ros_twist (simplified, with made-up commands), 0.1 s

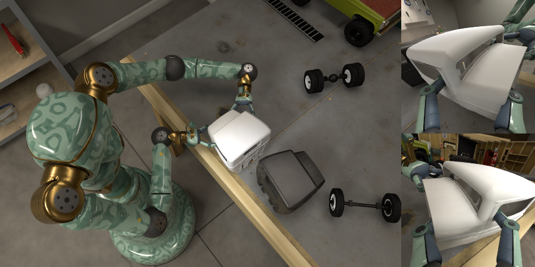R 380 121 85, 98 18 -13, 21 -95 25, 38, tips 0 -27 96, 0 22 95. L 448 181 85, -5 -99 -14, -96 9 -25, 30, tips 0 23 94, 0 -18 95. Camera 444 -297 963, -12 43 -89, 99 12 -8

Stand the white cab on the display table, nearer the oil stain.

right_twist: {linear: {x: -0.011, y: 0.009, z: 0.040}, angular: {x: 0.01, y: 0.00, z: 0.12}}
right_gripper: {position: 0.023}
right_thumb: {thumb_x: 0.000, thumb_y: 0.000, thumb_z: 0.000}
right_index: {index_x: 0.000, index_y: 0.000, index_z: 0.000}
left_twist: {linear: {x: -0.012, y: 0.018, z: 0.040}, angular: {x: 0.00, y: 0.04, z: 0.12}}
left_gripper: {position: 0.015}
left_thumb: {thumb_x: 0.000, thumb_y: 0.000, thumb_z: 0.000}
left_index: {index_x: 0.000, index_y: 0.000, index_z: 0.000}
